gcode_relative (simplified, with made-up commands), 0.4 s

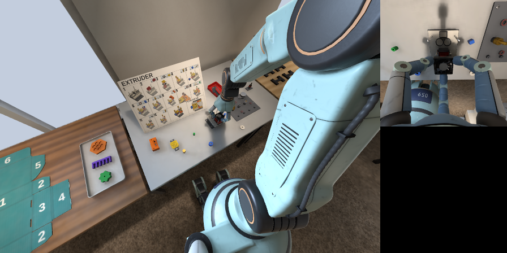R 353 -77 880, 1 -1 -100, -31 -95 0, 40, tips 0 -30 146, 26 14 146, -21 12 145. Base. Head -17 61. Camera 38 191 1450, 46 -14 -88, -30 -95 0

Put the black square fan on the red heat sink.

G91 G1 X0.3 Y-0.1 Z-9.2 A0.0 B0.0 C0.0 S25.4
